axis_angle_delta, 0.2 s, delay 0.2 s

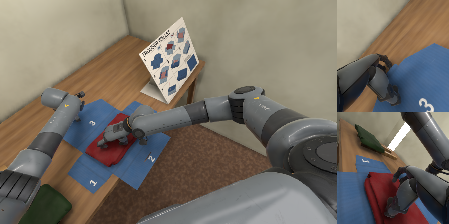R 480 104 32, 5 29 -96, 14 95 29, 29, tips 17 15 108, 27 78 109, 6 44 75, -13 40 66. L 702 258 25, -15 -7 -99, -89 -42 16, 28, tips 17 -15 108, 27 -77 109, 6 -44 75, -13 -41 67. Base. Camera 117 -25 689, 55 -20 -81, -34 -94 0

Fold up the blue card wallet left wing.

right position: -0.2 -0.2 -0.8; rotation: 0.93 0.15 0.35 0.5; gripper: 3.1; thumb: 0.0 -0.3 0.0; index: 0.0 0.0 0.0; middle: 0.0 0.0 0.0; ring: 0.0 0.0 -0.1
left position: -0.5 -0.5 -2.1; rotation: 0.42 -0.91 0.01 14.2; gripper: 2.8; thumb: 0.0 0.1 0.0; index: 0.0 0.0 0.0; middle: 0.0 0.0 0.0; ring: 0.0 0.0 0.0
base: 0.0 0.0 0.0
